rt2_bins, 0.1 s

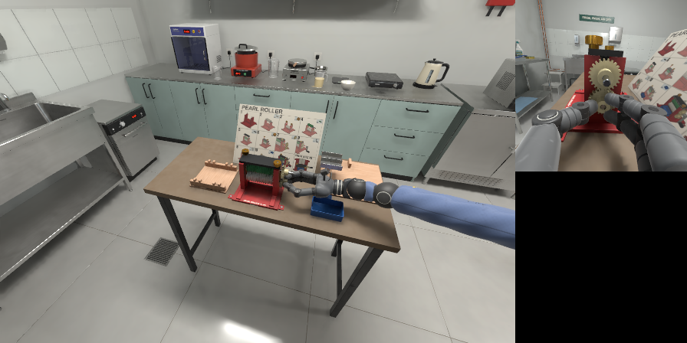R 775 -108 76, 28 95 -14, 96 -28 1, 9, tips 0 -17 175, 15 15 176, -15 15 177. Base. Head 2 39. Camera 140 -7 649, 78 3 -63, 4 -100 -1

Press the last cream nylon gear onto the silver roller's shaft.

0 128 126 128 128 128 128 255 128 128 128 128 128 128 128 128 128 128 128 128 128 128
